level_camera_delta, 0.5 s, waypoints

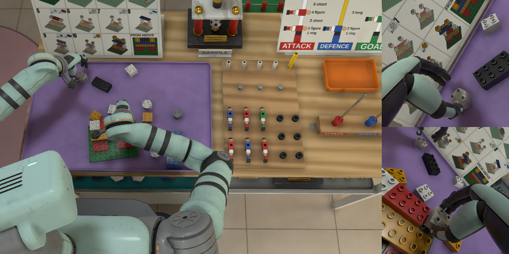R -210 1087 433, -1 100 0, -7 0 100, 27, tips 13 19 104, 20 58 106, 5 59 105. L -374 1093 605, 1 100 0, -35 0 -94, 44, tips 13 -11 104, 20 -68 106, 5 -68 105. Base. Camera 1949, 0 94 35, 100 0 0

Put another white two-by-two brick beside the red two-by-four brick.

R498504496500500500486t502516496i499491498m500492498 L501499500500500500501t500500500i500500500m500500500 B500500500
